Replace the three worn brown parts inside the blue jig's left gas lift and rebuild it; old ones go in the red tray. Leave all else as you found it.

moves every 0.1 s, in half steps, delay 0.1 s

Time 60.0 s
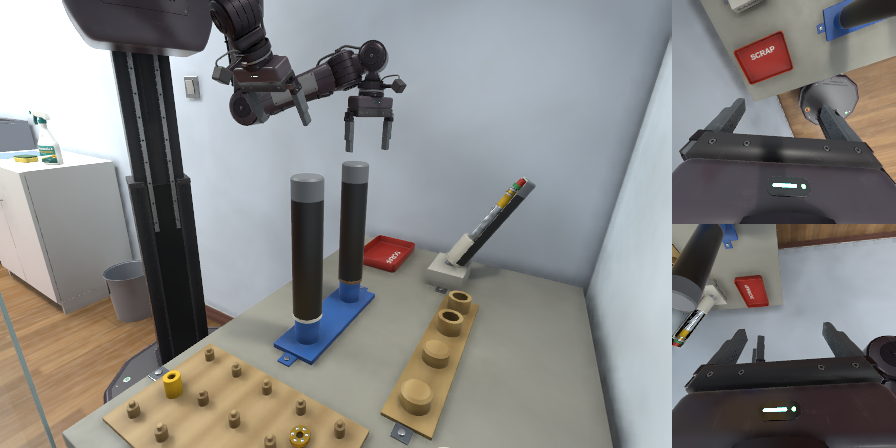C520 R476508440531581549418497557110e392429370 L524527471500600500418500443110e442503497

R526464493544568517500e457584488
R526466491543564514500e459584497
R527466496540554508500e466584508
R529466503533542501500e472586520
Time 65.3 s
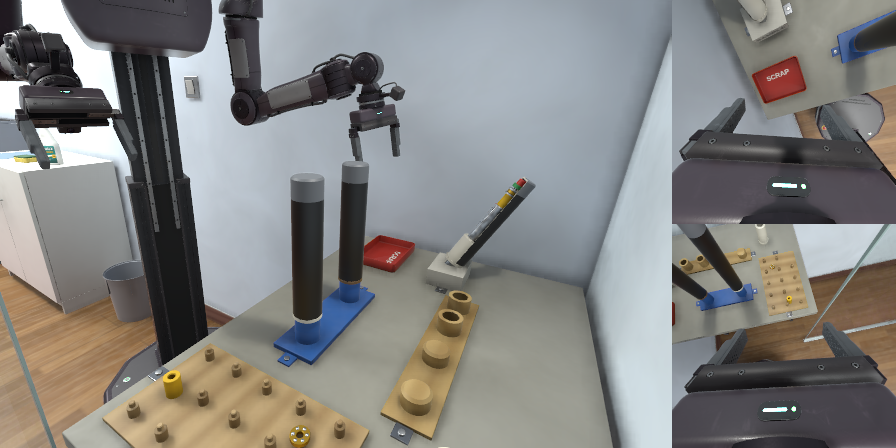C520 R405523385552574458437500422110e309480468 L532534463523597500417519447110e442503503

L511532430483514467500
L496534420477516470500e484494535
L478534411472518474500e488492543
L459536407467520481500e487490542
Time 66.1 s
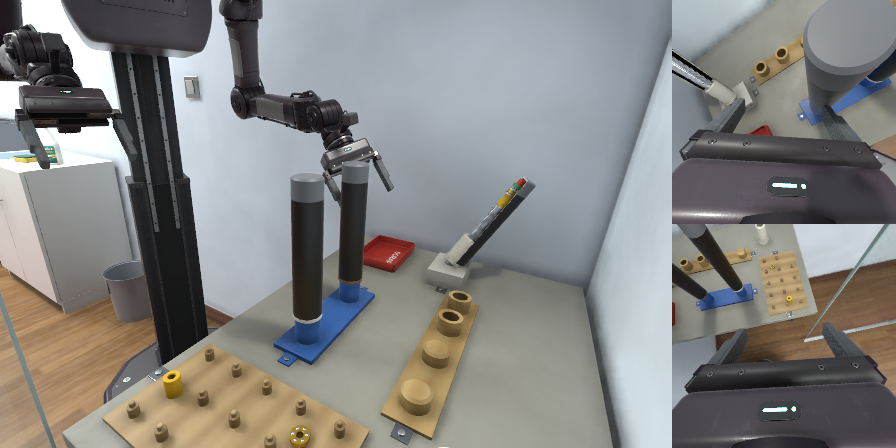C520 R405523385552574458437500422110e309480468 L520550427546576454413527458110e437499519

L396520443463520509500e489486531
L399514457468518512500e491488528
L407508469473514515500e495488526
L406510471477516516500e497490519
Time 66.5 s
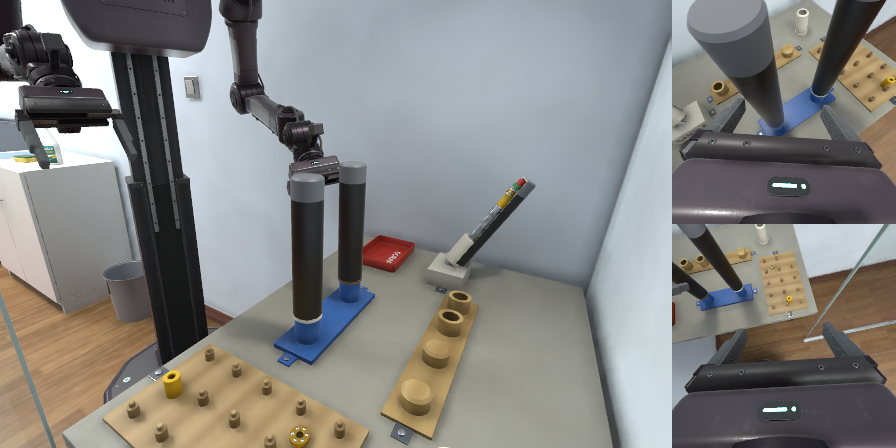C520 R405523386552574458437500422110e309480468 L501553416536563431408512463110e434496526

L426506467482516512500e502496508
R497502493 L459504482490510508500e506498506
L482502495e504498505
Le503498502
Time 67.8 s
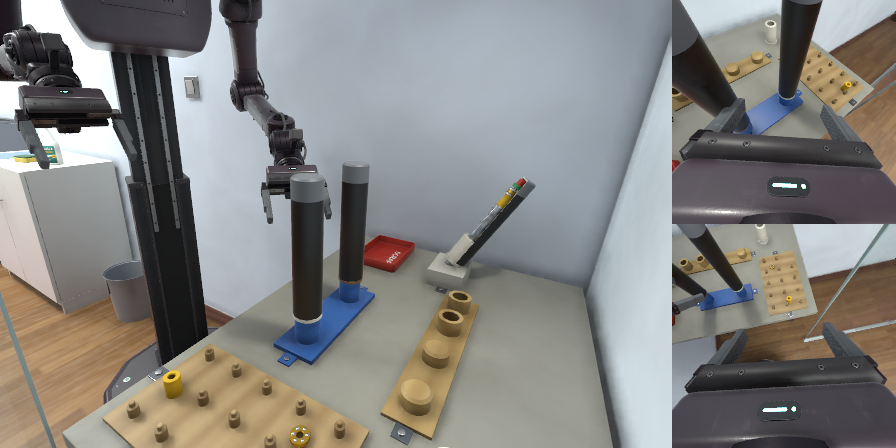C520 R405523385552574458437500422110e309480468 L486555411524557422404500471110e433494529

L499498502
hold
B502500507
B505500518
L500500500 B509501531
B512501542
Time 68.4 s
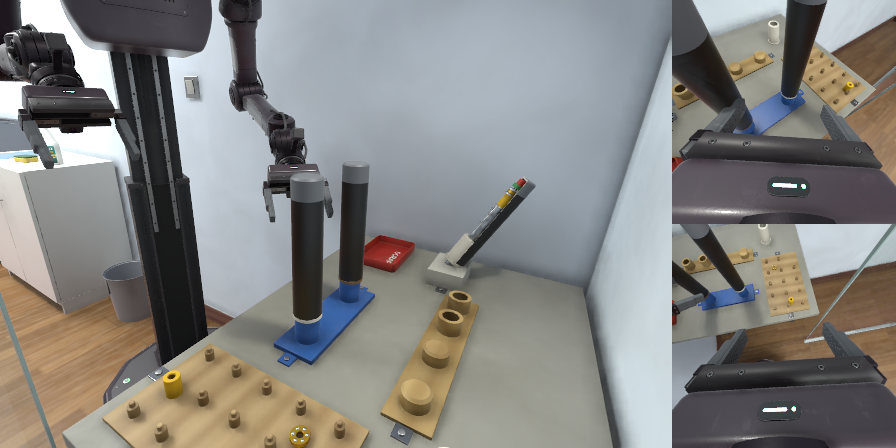C520 R408523385553574459439500421110e310480466 L488554413526557422405500468110e432494530

B515501552
B517501560
B519502567
B520502571
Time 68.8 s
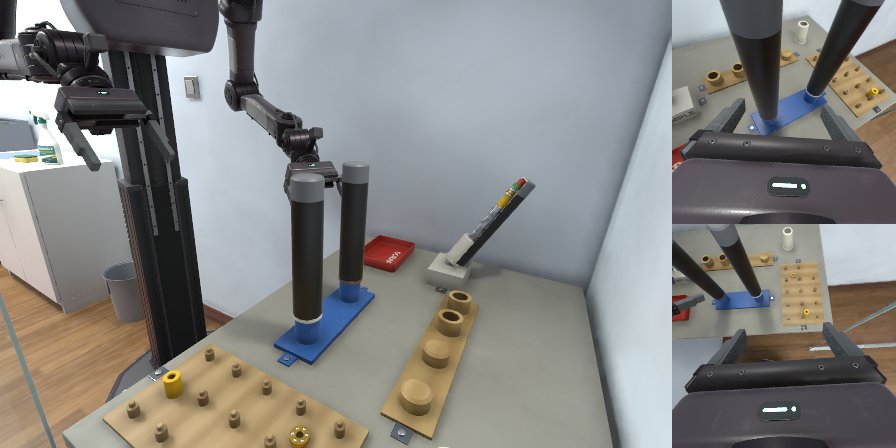C520 R426523385559574468452500412110e316480449 L501554425538557427411500454110e428494532

B521502574
B521503574
B520503572
B519502567
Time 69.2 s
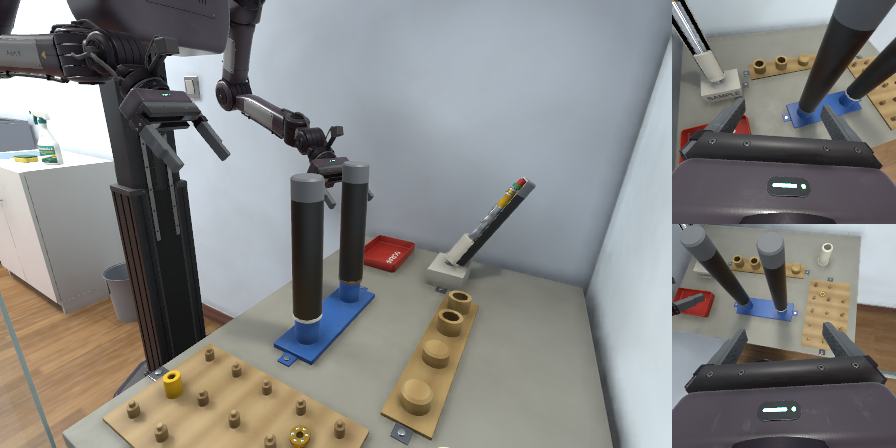C520 R452524390564574482473500404110e331480428 L516554446553557438424500435110e421494533

B517501561
B514501553
B512501543
B509501532
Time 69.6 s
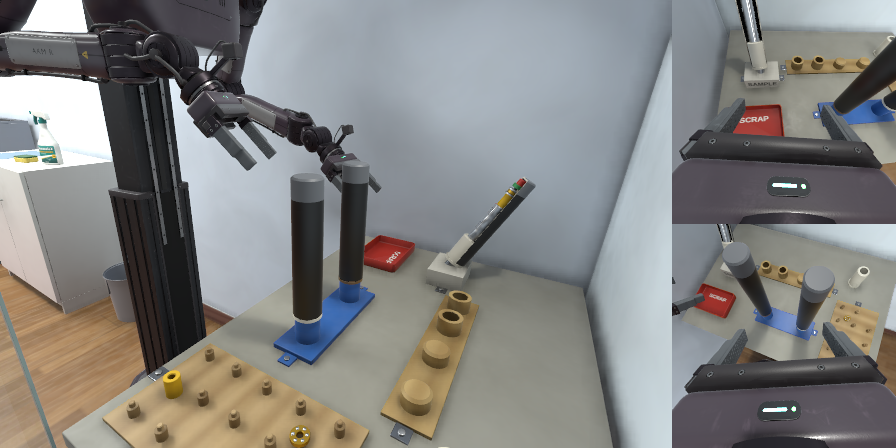C520 R471524398566574493490500400110e346480413 L525555464563558448436500423110e414494534

B505501520
B502500508
hold
hold
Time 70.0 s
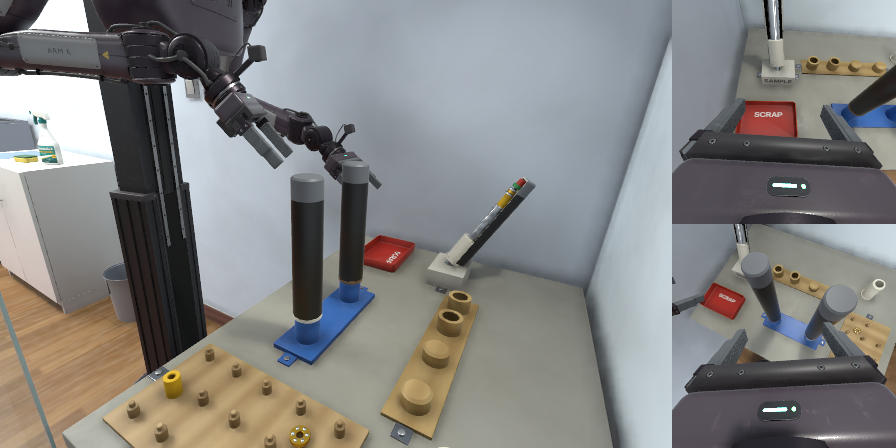C520 R480524404567574499499500400110e353480408 L528555474567557454443500418110e412494534

hold
hold
hold
hold
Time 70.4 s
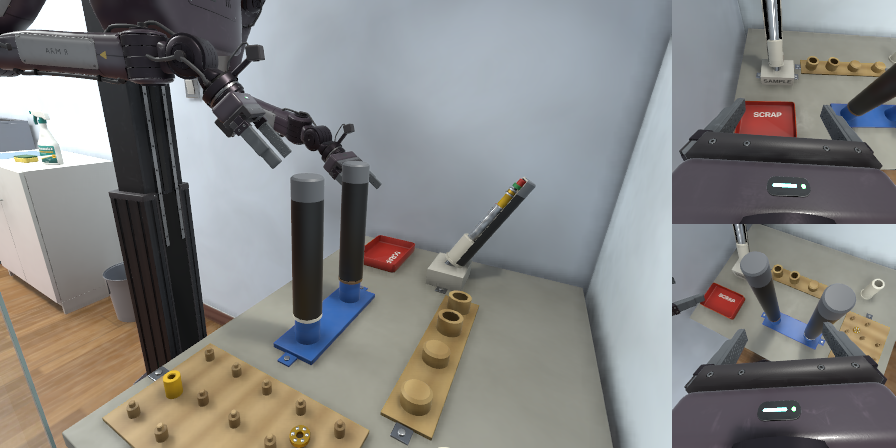C520 R479523403567574499499500400110e353480408 L527554473567557454443500418110e412494533

hold
hold
hold
Re498502460
Re498500420
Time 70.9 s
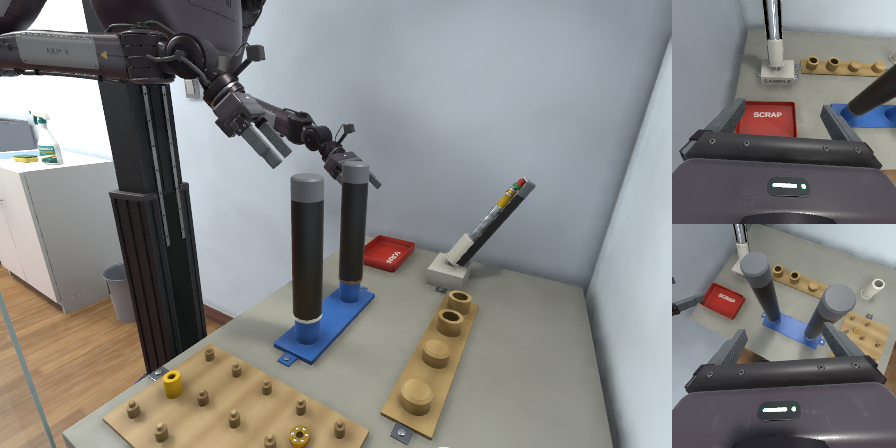C520 R480523403567574499499500400110e353480408 L527554473567557454443500418110e412494533

Re505498407
Re511494408
Re515492409
Re520488412
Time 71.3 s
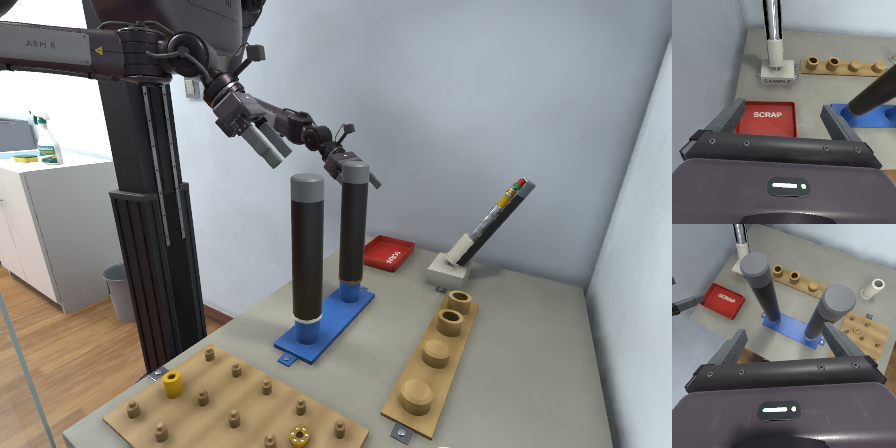C520 R480523403567574499499500400110e354480389 L527554473567557454443500418110e412494533

Re525486416
Re530482419
Re534480424
Re536480428
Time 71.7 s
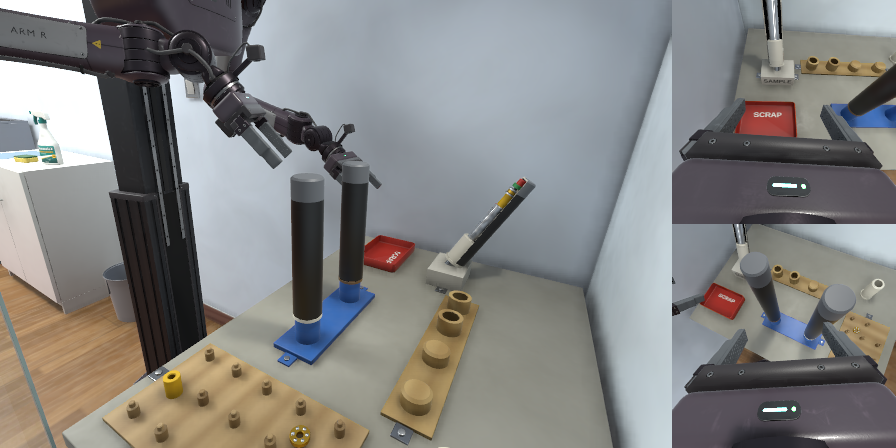C520 R480523403567574499499500400110e360476370 L527554473567557454443500418110e412494533

Re540478433
Re541476438
Re541476446
Re541476450
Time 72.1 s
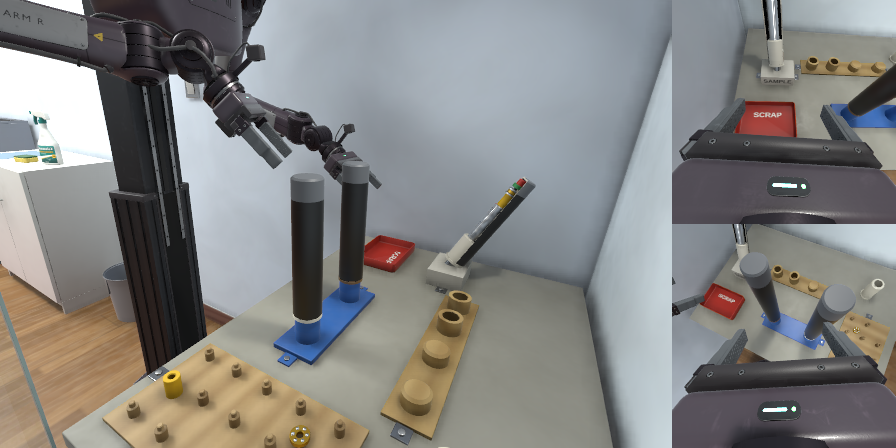C520 R480524403567574499499500400110e368471355 L527554473567557454443500418110e412494533

Re542476456
Re540476462
Re537478467
Re534480470
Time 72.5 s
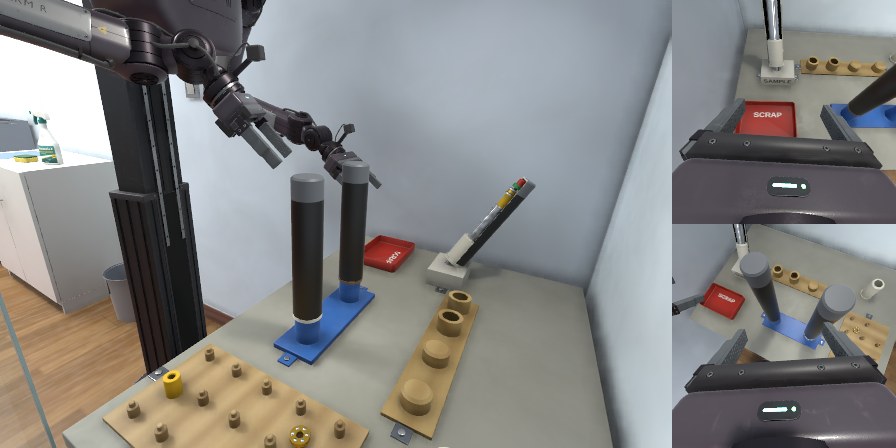C520 R480524403567574499499500400110e377466345 L527554473567557454443500418110e412494533

Re534480475
Re532480478
Re529482481
Re528484483
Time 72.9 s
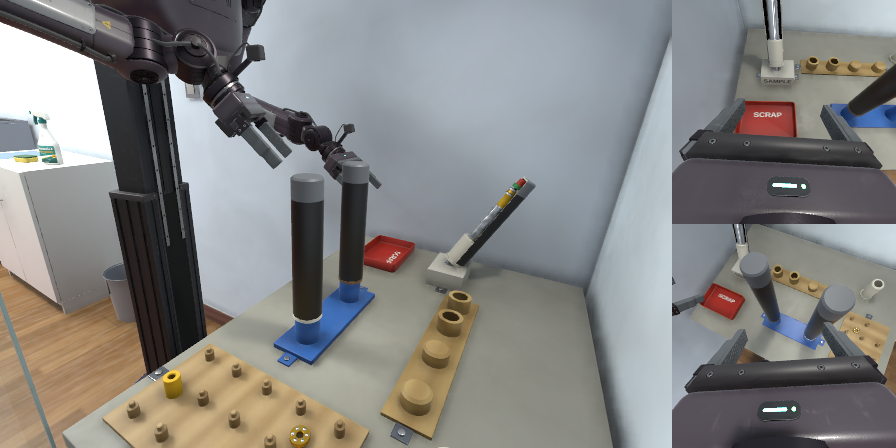C520 R480524403567574499499500400110e385462340 L527554473567557454443500418110e412494533

Re527484485
Re526486486
Re525486488
hold
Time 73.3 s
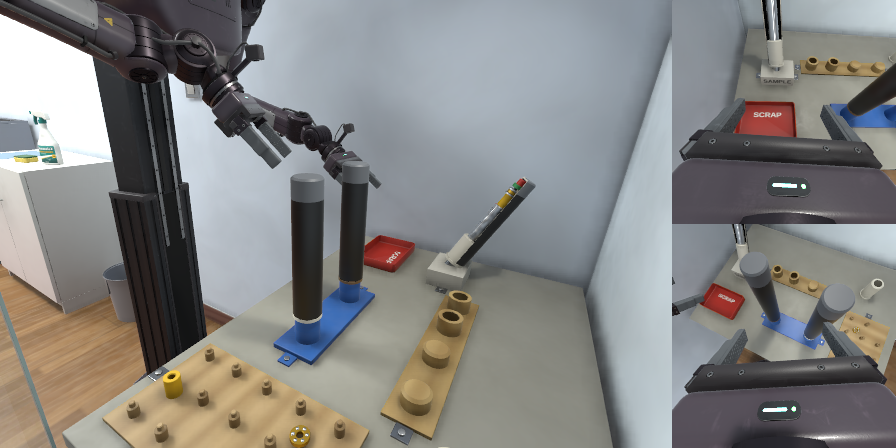C520 R479523403567574499499500400110e390459337 L527554473568557454443500418110e412494533

R499500502
hold
hold
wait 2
Re491508506
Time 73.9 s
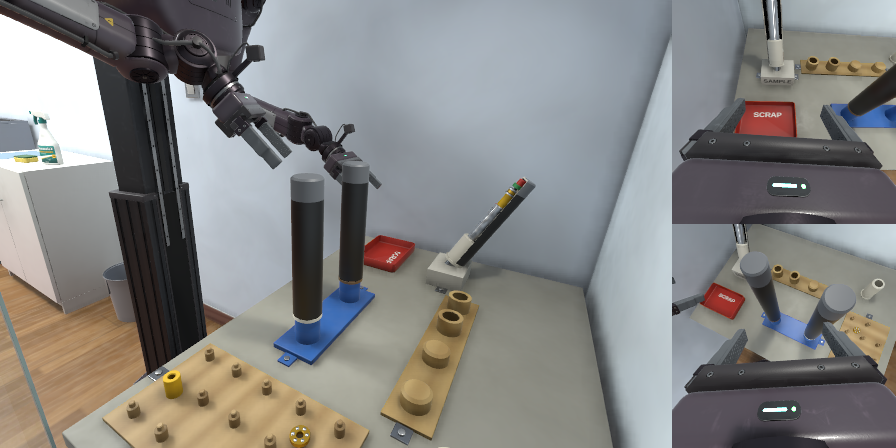C520 R480524403567574499499500400110e390459337 L527554473567557454443500418110e412494533

Re481512511
Re478514514
R498498503e477514516
Re481512514
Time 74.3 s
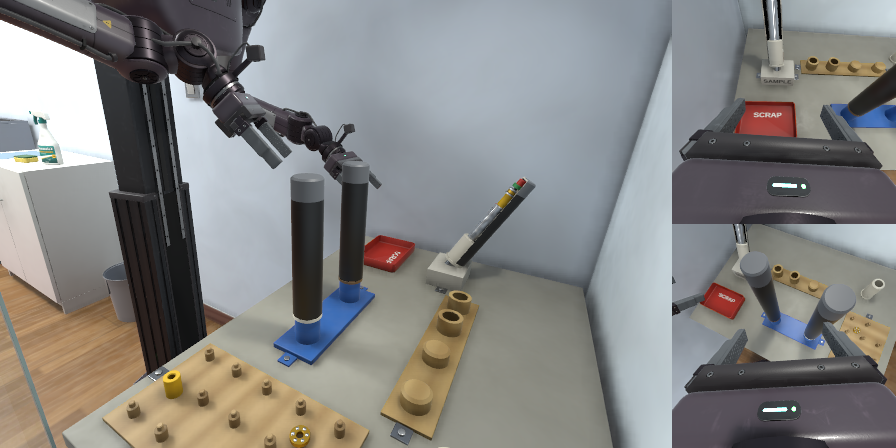C520 R480524403567574499499500400110e386461339 L527554473567557454443500418110e412494533

hold
hold
hold
R499500502
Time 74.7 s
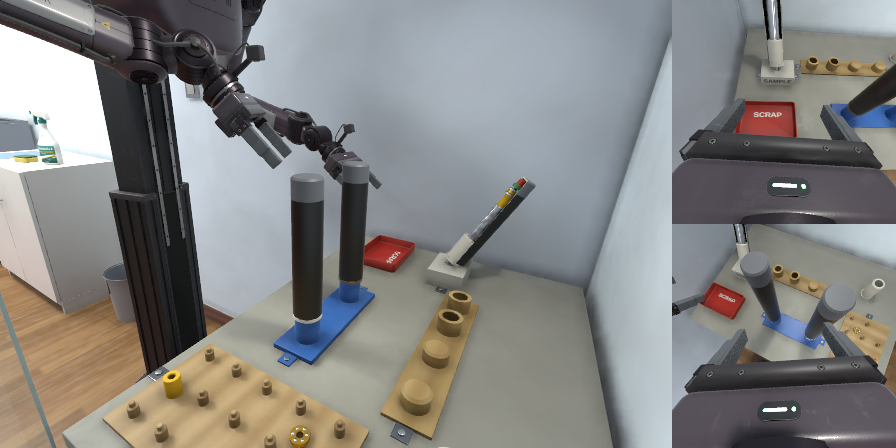C520 R480524403567574499499500400110e384462340 L527554473567557454443500418110e412494533

R501502503502502501500
R507504504501506503500
R513504506501510506500
R515506510502512508500
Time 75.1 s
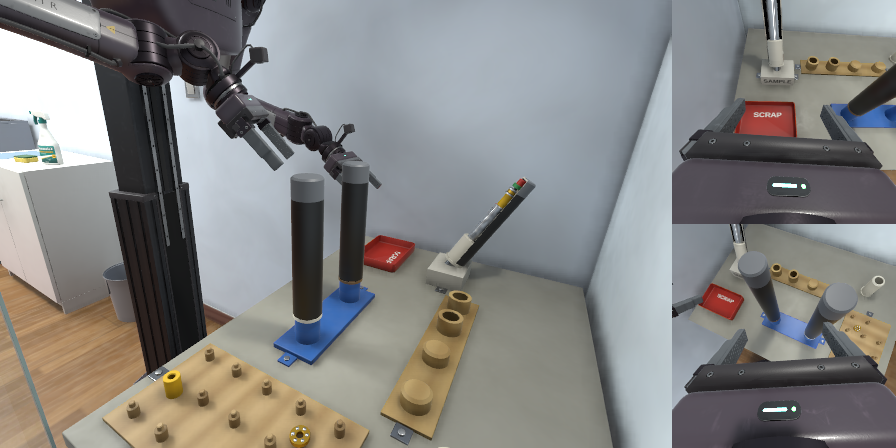C520 R481524404566576498496501400110e384464341 L527554473567557454443500418110e412494533

R518506512502514511500e510556536
R522506517503516514500
R524504518503516514500
R524500521503518517500
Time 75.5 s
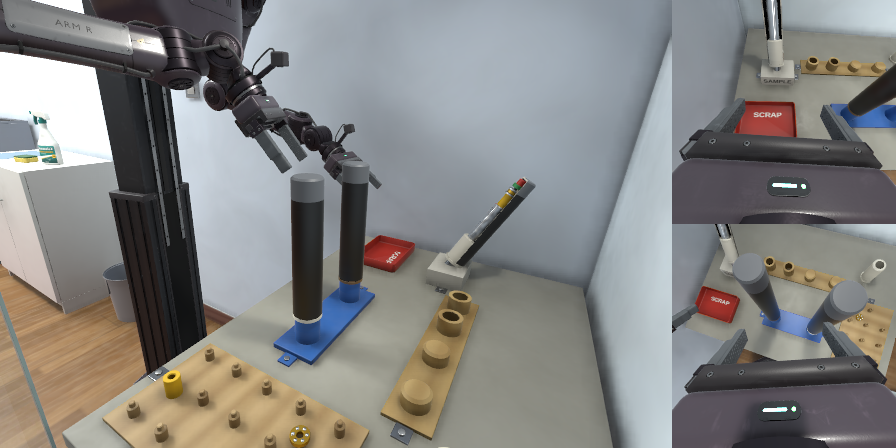C520 R486526406558581492484501401110e387476349 L527554473567557454443500418110e412494533

R522494524505520518500
R519490529507518519500e535558569
R516486530507516519500e535554577
R514484529505514518500e540546573
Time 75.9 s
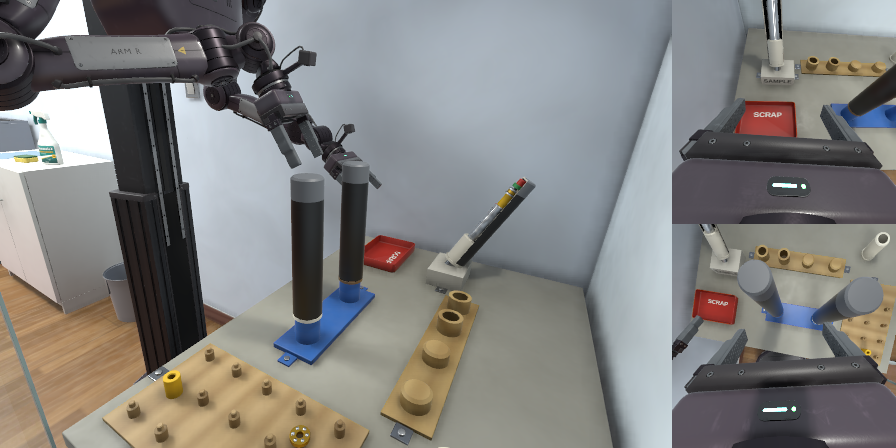C520 R491525412544589488470502405110e395490363 L527554473567558454443500418110e412494533

R510480528505512518500e542538567
R507478526505510518500e540528563
R506480523504508515500e535520555
R501482520503506509500e527514542
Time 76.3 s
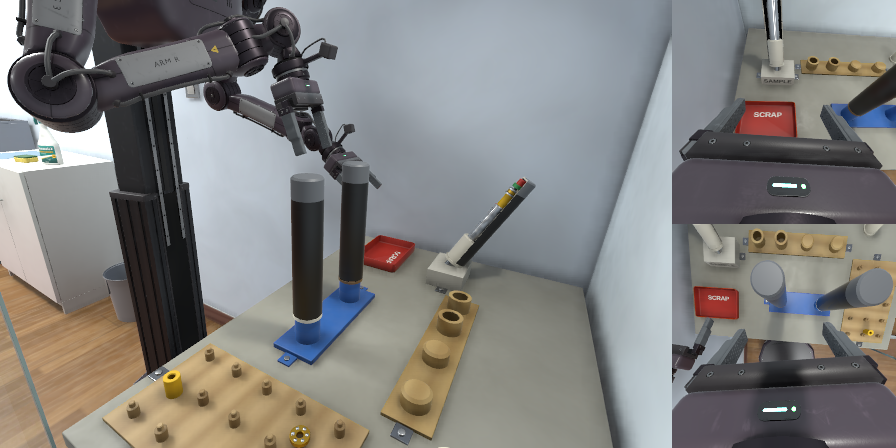C520 R493521417532594488463501407110e404499378 L527554473567557454443500418110e412494533

R498486513503504507500e520510531
R498490506501502506500e514506519
Re506500509
hold
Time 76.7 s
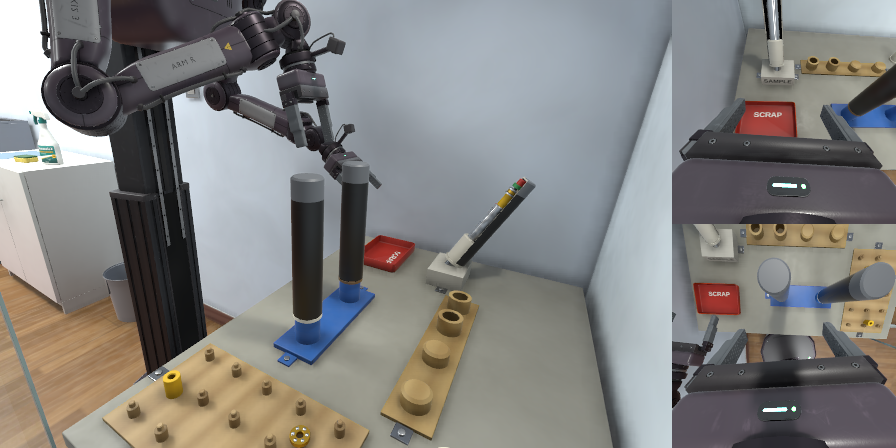C520 R494518421525596489459500409110e408501385 L527554474567557454443500418110e412494533

R497500501
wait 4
R496498499
hold
hold
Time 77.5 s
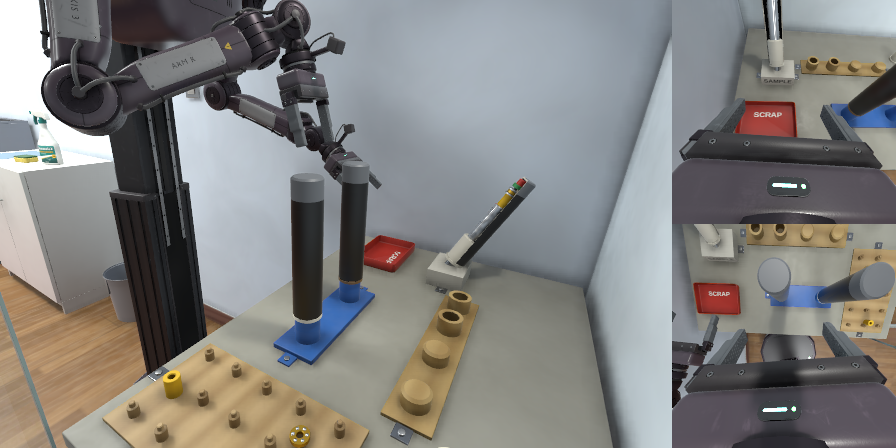C520 R494518421525596489459500409110e408501385 L527555473567557454443500418110e412494533

hold
R505488496502502501460 L492498487500504500460
R519478493 L485498468498510499500
R543480486504502505500 L476500443497518498500
R565492478506504509500 L467502420498526496500
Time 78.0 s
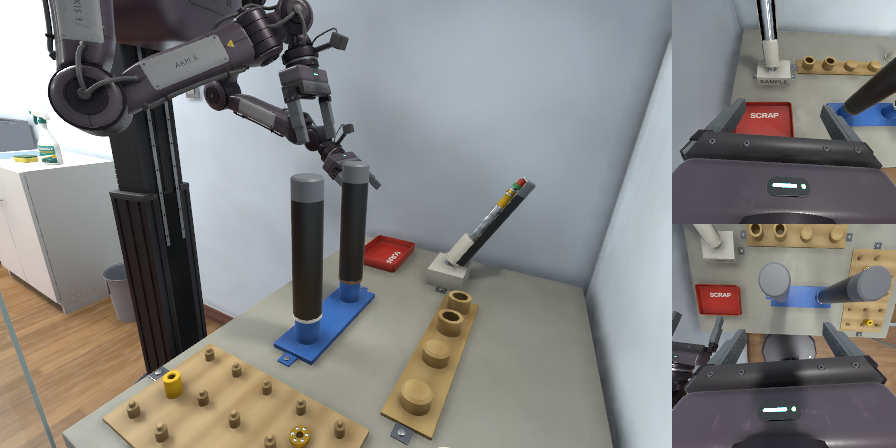C520 R496516420524596489459500409110e410501387 L526554470566557451440500420103e413494533

R566516477503504509500 L461500407496532495500
R558536478503502507500 L456500401495534497500
R539534485502502504500 L454498400495534497500
R520522492501502503500 L452498398495534497500
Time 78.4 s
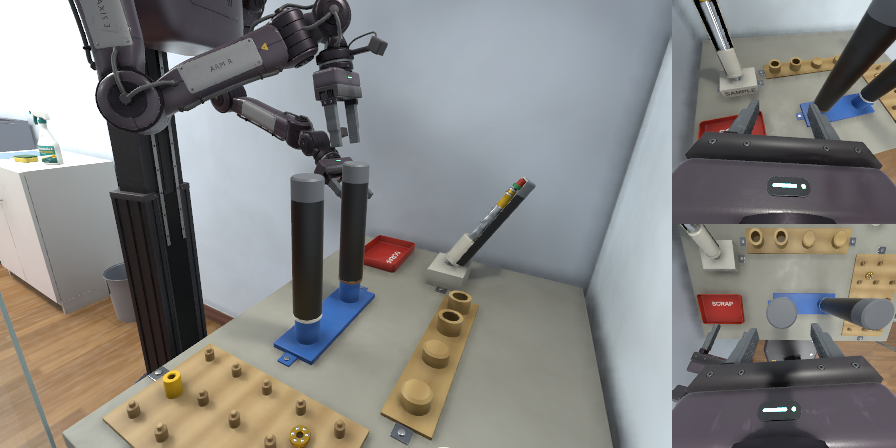C520 R510519416517598492457500410070e421501396 L518555450554554436424500435070e417496532

R506510494 L456498411497532498500
L464500428497526498500
L476500450498518499500
L484498470498510499500
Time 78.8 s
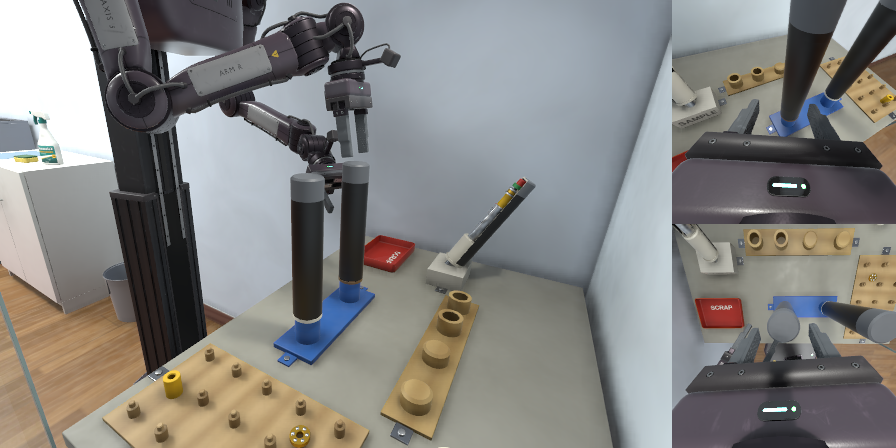C520 R513522414515599492456500410070e423501397 L510555430539550423411500455070e425499529

L492498487
L497500498500502500500
hold
hold
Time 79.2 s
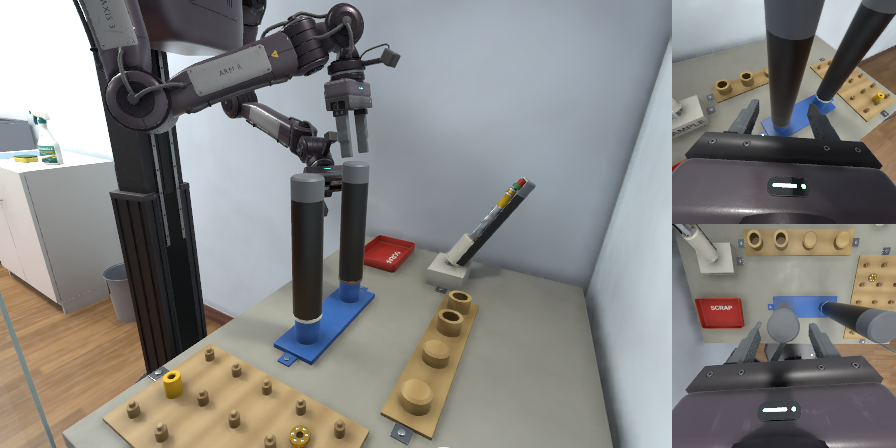C520 R513522414516598492456500410070e423501397 L508555426536550421409500459070e427500527

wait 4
L497500501
hold
hold
L497498501
R499504502 L499498494
R499512502 L503500485
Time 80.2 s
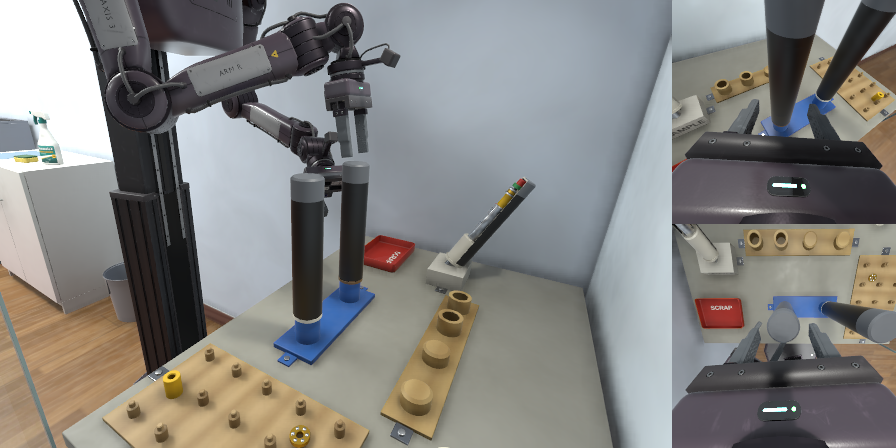C520 R513522414516598492456500410070e423501397 L508555426535550421409500460070e427500528

R499522502 L509502472
R500532500 L515506460
R498532499 L518508455
R498526499 L518506455
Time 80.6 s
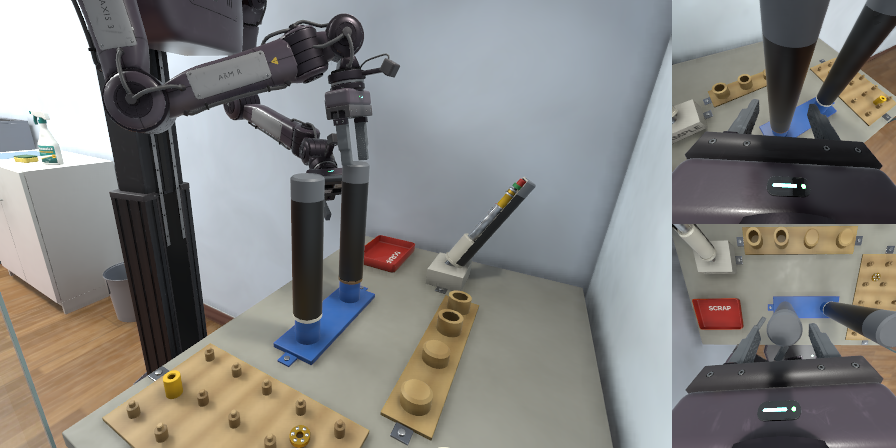C520 R513527415516598492456500410070e422501397 L510556421535550421409500460070e430501523

R497514501501500498460 L513504463
R497504501501500498460 L508504477
R497498501500500500460 L503502488
hold
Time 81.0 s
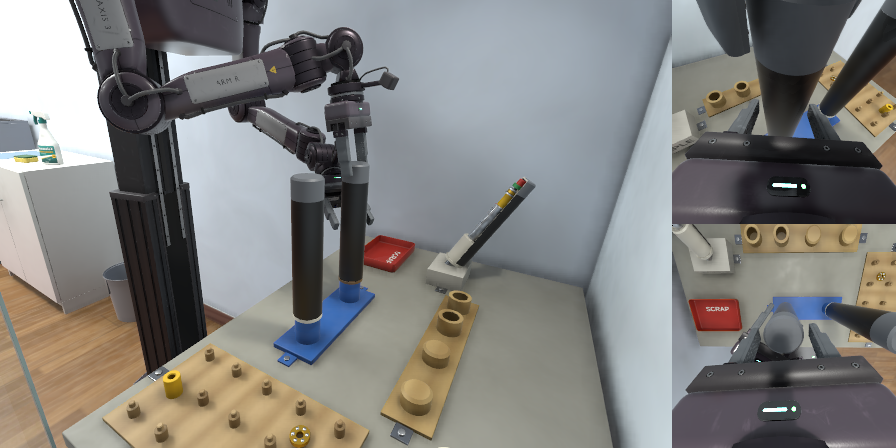C520 R513531414516598493456501410070e420501397 L514558412535550421409500460070e435503516

R499498502500500500460
R499498502500500500490
R499498502500500500490 L499498502500500500460
R497498501500500500490 L500498500500500500460
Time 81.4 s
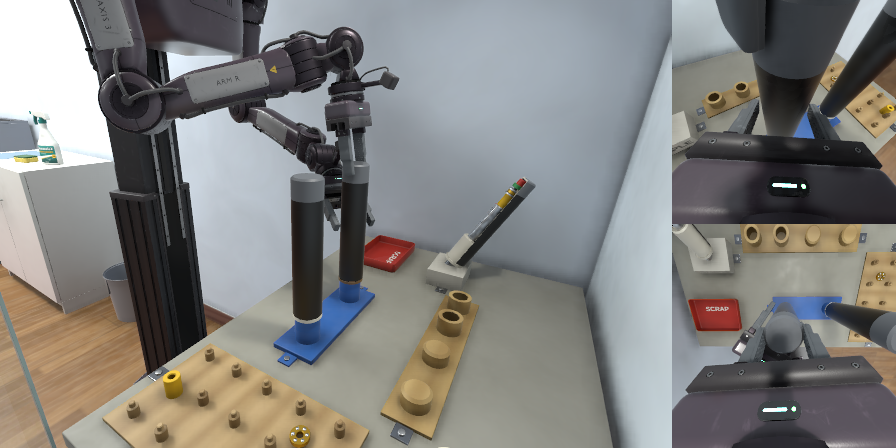C520 R513531414516598493456500410052e420501397 L514558412535550421409500460070e435503516

L498498499500500500460
L497498501
L497498501500500500460
L497498501500500500490
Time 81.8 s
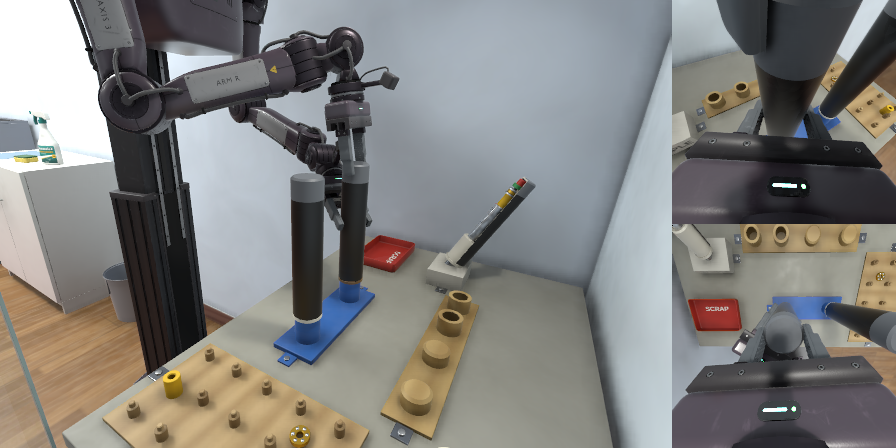C520 R513531414515599493456500410052e420501397 L515558412535550421409500460053e435503516

L497498501500500500490
L497498501500500500490
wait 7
L496498502
hold
hold
R499488502 L496506502
R499478502 L495514504
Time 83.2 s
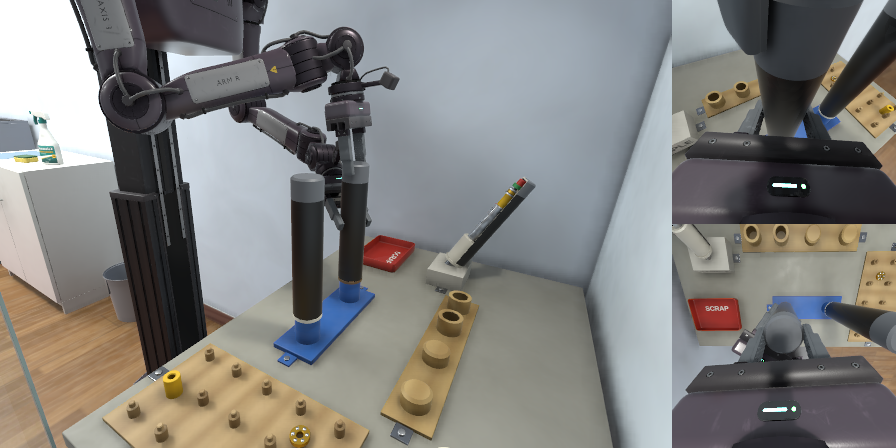C520 R513531414515599493456500410052e420501397 L514558412535550421409500460053e435503516

R497474501 L494522506
R498472499 L496528507
R501466498 L494530508
R497460498
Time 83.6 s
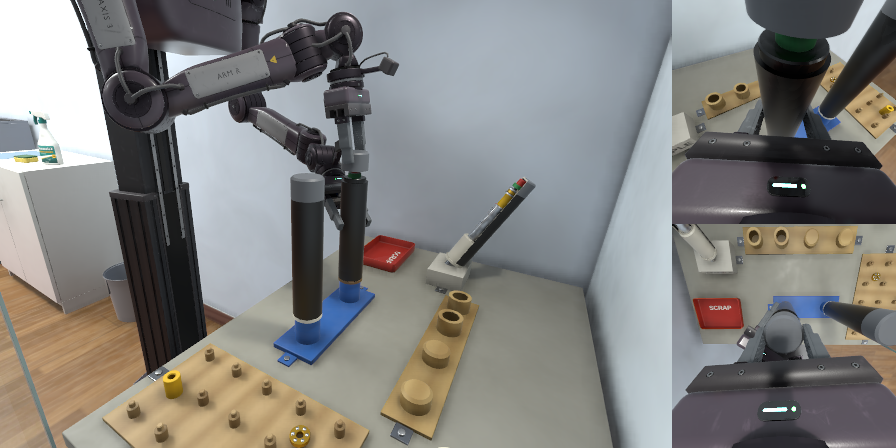C520 R513525415516598492456500410052e422501397 L514558412535549420408500460053e436503516

R479464496498500499500 L496526507
R458474491499500497500 L496522507
R431488485498498496500 L494518506e494502494
R407504481498498496500 L495516504
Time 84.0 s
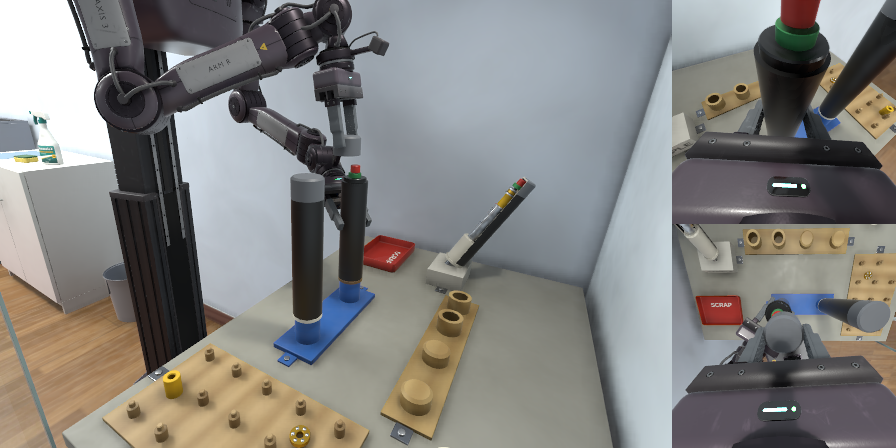C520 R509518414517598492456501410052e420501395 L514558412535548420408500460053e436503516

R399516478498498496500 L495514504
R401524475498498496500
R417546469
R435568464498498499500
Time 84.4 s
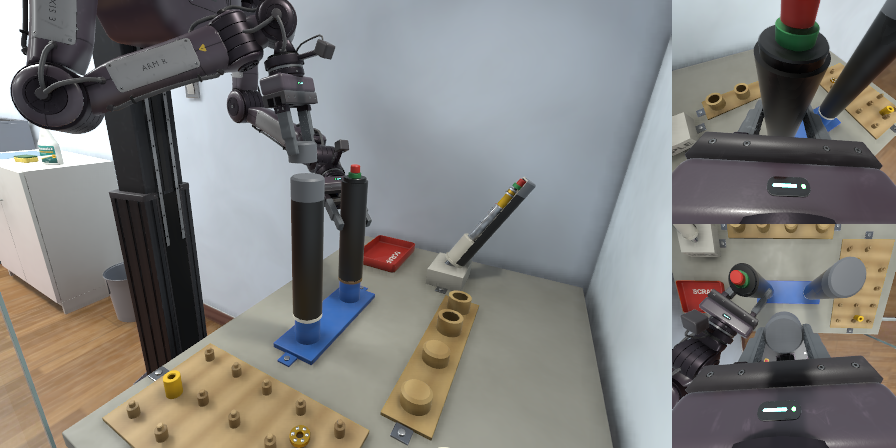C520 R488521409521597491458501409052e396501387 L514558412535548420408500460053e435503515

R456582461500498500500
R469588460501498503500
R475592462
R476594460501500503500
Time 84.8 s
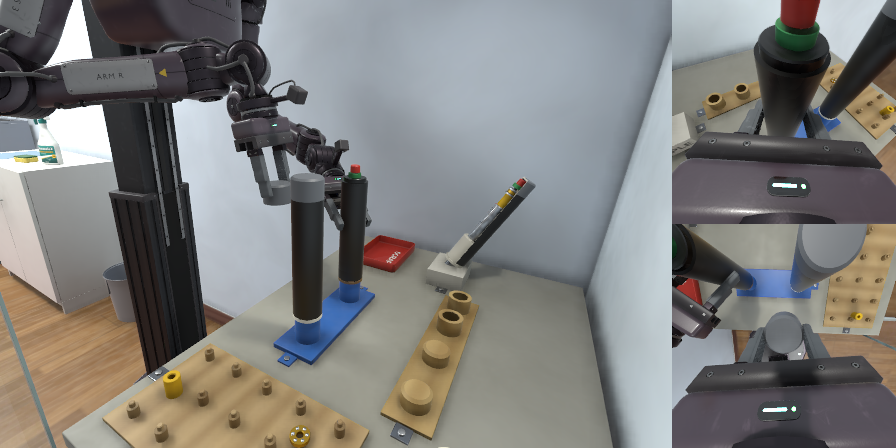C520 R476541399520598492459500409052e377496390 L514558412536548420409500460053e435503515

R475594459
R473592461501498503500
R473592461
R475592462e505502525
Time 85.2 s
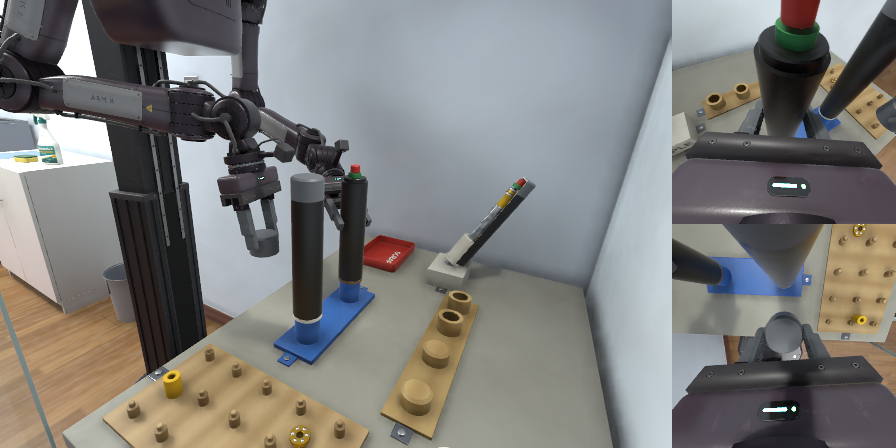C520 R472560390518598492460500409052e372495402 L514558412536548420409500460053e435503515

R475592462501500503500e511506512
R477592463e519510503
R483590472502498501500
R488588482
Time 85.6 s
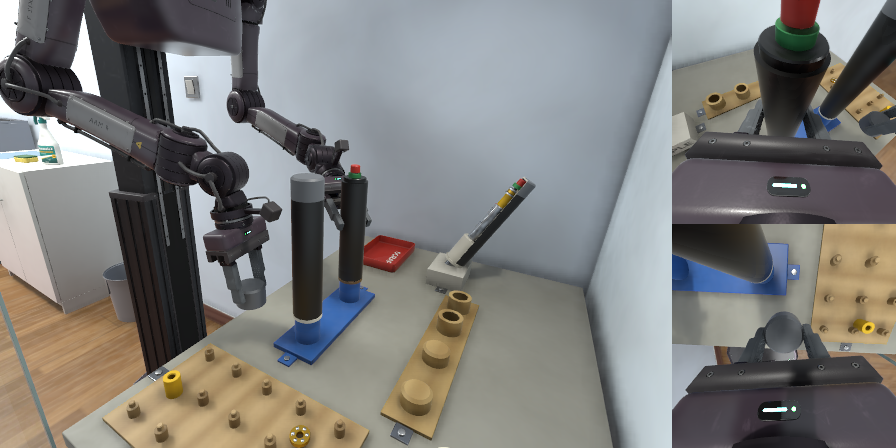C520 R466584381516598493460500408052e375496406 L514558412536548420409500459053e435503515

R494574491
R496556495
R497540501
R499524502500500500514
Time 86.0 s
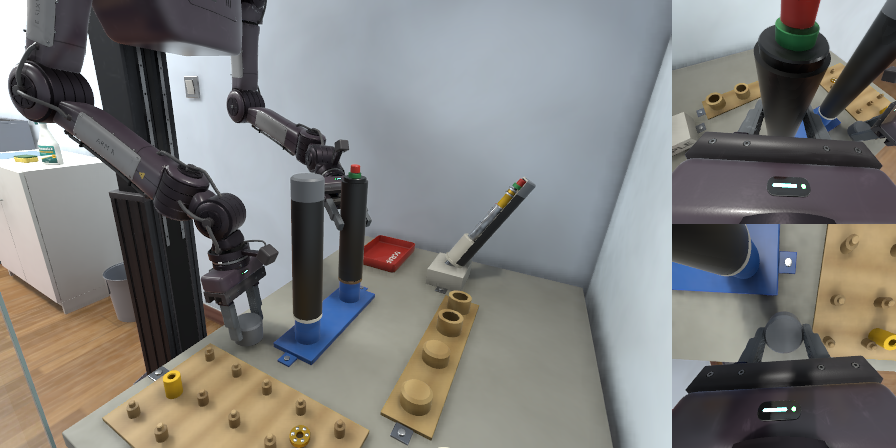C520 R465599379516598494461501408052e381499404 L514558412536548420409500459053e435503515

R499510502
hold
hold
hold
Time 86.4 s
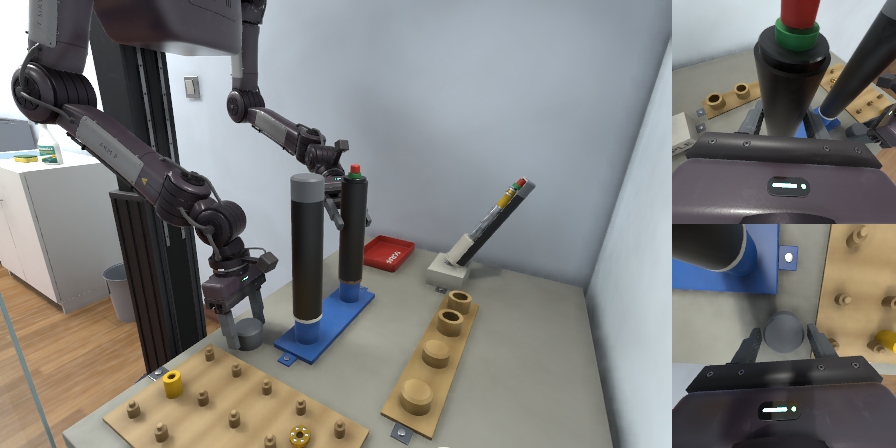C520 R465602379516598494461500408066e382499403 L514558412536548420409500459053e435503515

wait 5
R501500503
hold
hold
hold
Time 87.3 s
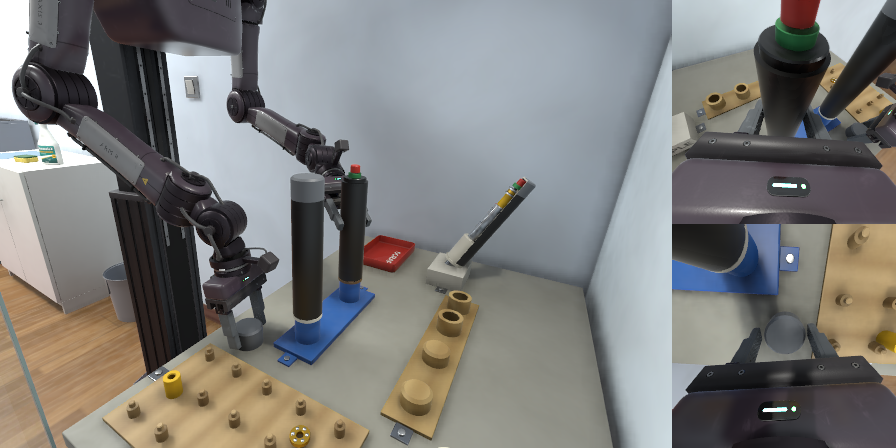C520 R465602379516598494461501408066e383499403 L514558412536548420409500459053e435503515

R498484499 L495510504
R498466496498500499466 L496508502
R500442500 L496504502
R502422508 L496502502
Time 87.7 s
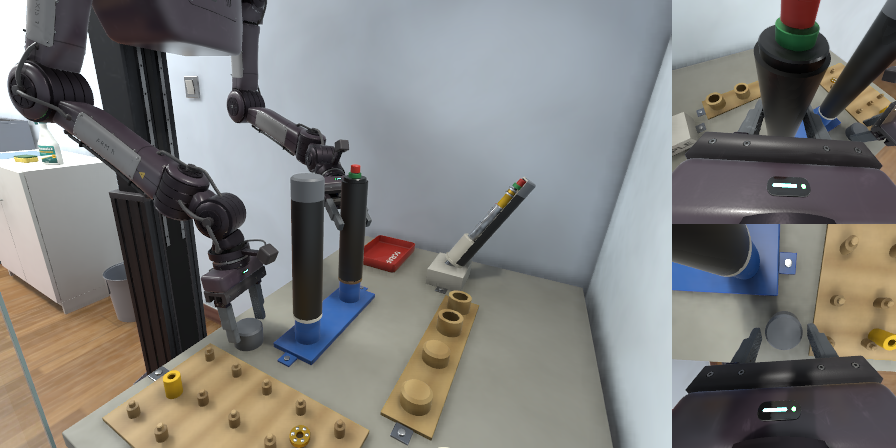C520 R465598379517598493461500408066e381499404 L514558412536549420409500459053e435503515

R510410521
R517406533498500499500
R521406541
R524406543499502497500
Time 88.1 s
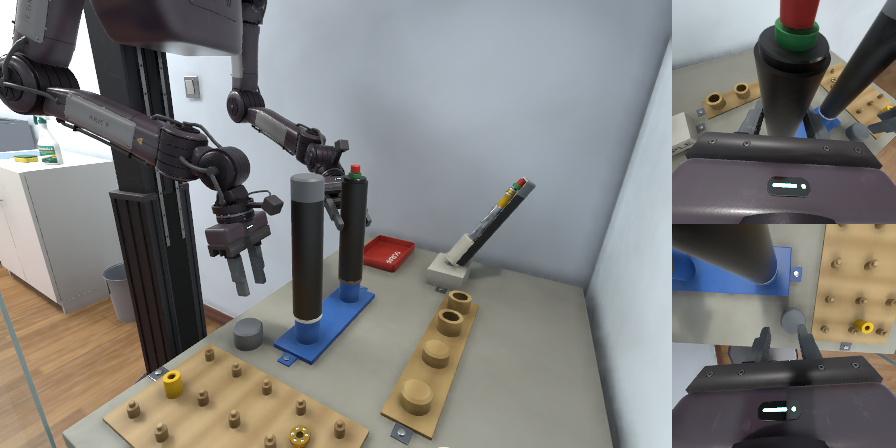C520 R468576384517598492461500408033e374496405 L514558412536549420409500459053e435503515

R524408543
R523410544498500499500
R524408543499500497500
R524408543499500497500
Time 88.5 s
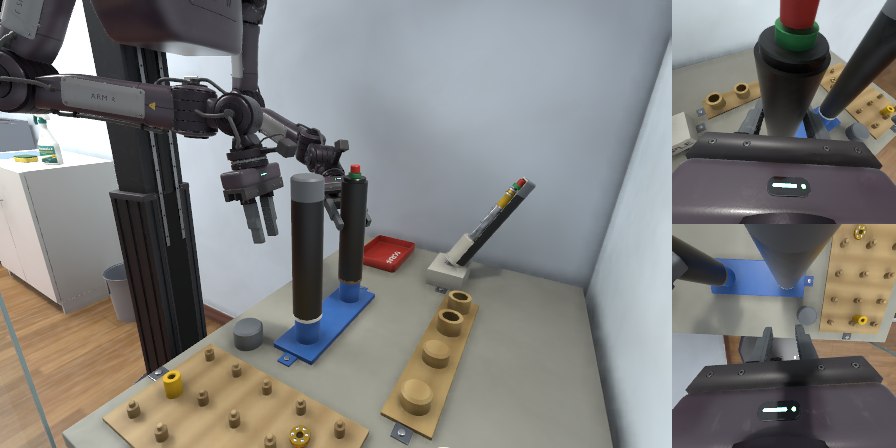C520 R473556393519598491460500408032e372495399 L514558412536549420409500459053e435503515

R524408543499500497500
R525410541
R533414544500502500500
R546420543501502503500
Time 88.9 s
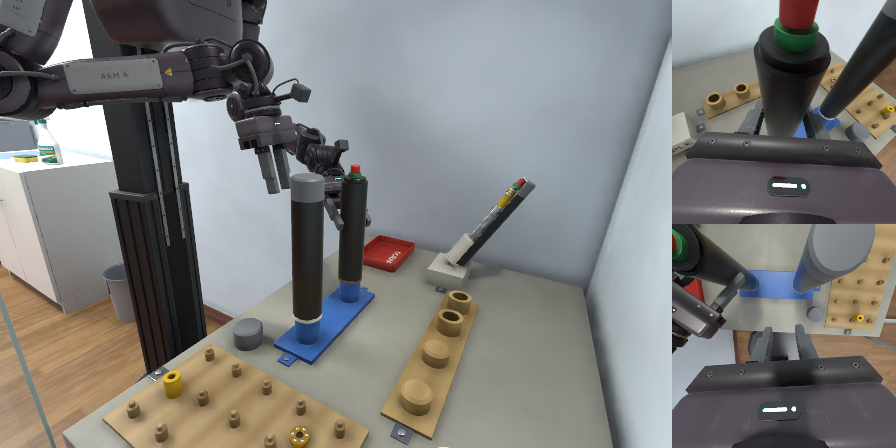C520 R479535403521597491459500409032e379496386 L514558412536549420409501459053e435503515

R564438538504502508500
R580458532506502513500
R590474527508500517500
R594486522509500518500e622502570
